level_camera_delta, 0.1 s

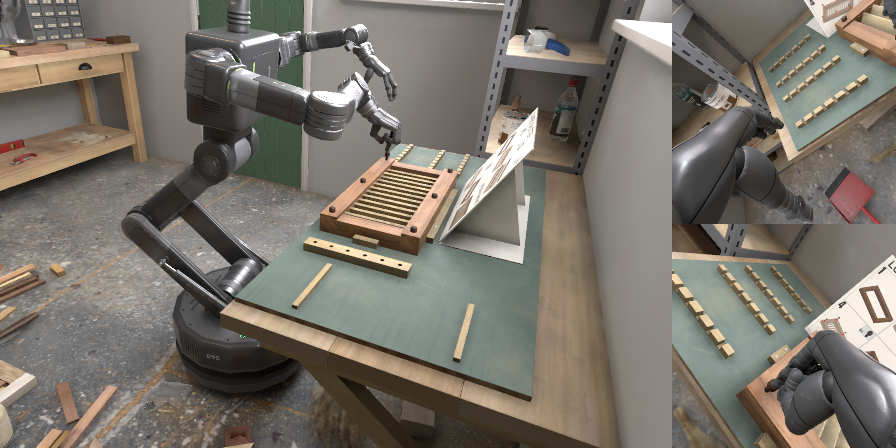R 185 453 1376, 9 99 6, 100 -9 2, 0, tips 21 44 80, 18 47 124, 6 43 75, -10 40 66, -22 39 60. L 168 360 1702, 0 100 -1, -91 0 42, 96, tips 15 13 123, 21 -105 124, 4 -106 125, -12 -106 122, -28 -104 102. Base. Camera 1333, 2 47 88, 100 -5 0

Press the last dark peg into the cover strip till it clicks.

R499515499500500500500t500500500i499501500m500500500r500500501l500500500 L500500500t500500500i500500500m500500500r500500500l500500500 B500500500
